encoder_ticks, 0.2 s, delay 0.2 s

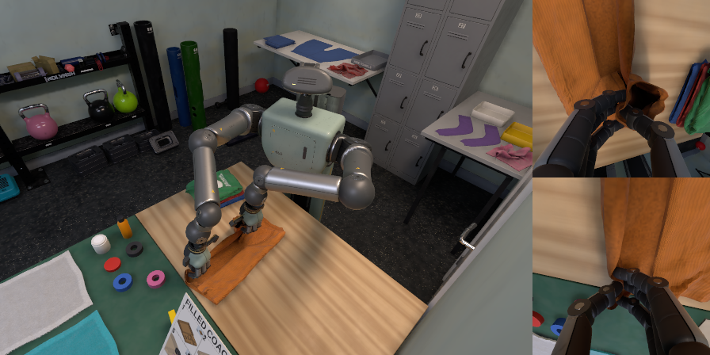R joints 105 1 -123 58 -76 21 59, 661 -93 844, 6 -16 -99, 7 99 -15, 0, tips 0 -7 145, 23 -2 144, 0 9 148, -23 -2 144. L joints 109 20 -102 112 -64 21 -106, 425 -24 898, -12 -23 -96, -35 -90 26, 0, tips 0 6 144, 23 1 144, 0 -11 149, -23 2 144. Torso joints 625. Base. Camera 1054 408 1824, -65 -37 -66, -52 86 3
3242,2057,653,2707,1188,2292,2725,0,0,-7,145,23,-2,144,0,9,148,-23,-2,144,3293,2276,884,3319,1325,2285,845,0,0,6,144,23,1,144,0,-11,149,-23,2,144,625,0,0,2048

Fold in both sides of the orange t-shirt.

3233,2021,635,2674,1175,2292,2728,0,0,5,139,23,-2,143,0,-3,144,-23,-3,144,3263,2342,852,3320,1361,2297,698,0,0,-5,139,23,2,144,0,2,144,-23,2,144,624,0,0,2048
